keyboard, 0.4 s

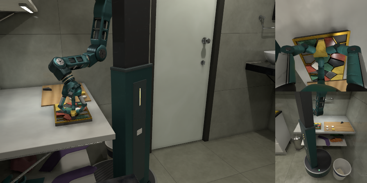R -314 426 1030, 0 100 -1, -96 0 29, 30, tips 0 -25 137, 20 12 137, -19 11 137. Base. Camera 470, 0 29 96, 100 -1 0

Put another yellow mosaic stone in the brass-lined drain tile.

> d1 f3 w1 x15 index 1 0 1 middle -1 1 0
